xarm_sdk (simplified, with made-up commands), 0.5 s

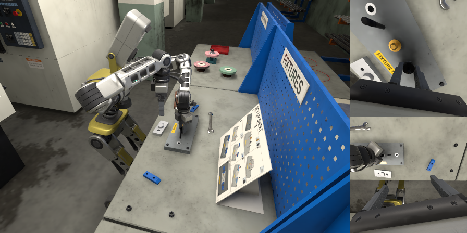R 344 -208 310, 0 0 -100, 23 -97 0, 110. L 406 -39 56, 0 0 -100, 71 -70 0, 28. Base. Camera 574 -933 797, -19 79 -59, 97 24 2
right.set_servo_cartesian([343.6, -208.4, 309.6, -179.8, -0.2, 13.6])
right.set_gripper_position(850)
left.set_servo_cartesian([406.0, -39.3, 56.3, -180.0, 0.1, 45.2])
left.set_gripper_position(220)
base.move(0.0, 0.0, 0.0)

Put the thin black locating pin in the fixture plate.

right.set_servo_cartesian([343.5, -208.5, 309.7, -179.8, -0.2, 13.6])
left.set_servo_cartesian([406.1, -39.7, 35.8, -180.0, 0.0, 45.1])
left.set_gripper_position(0)
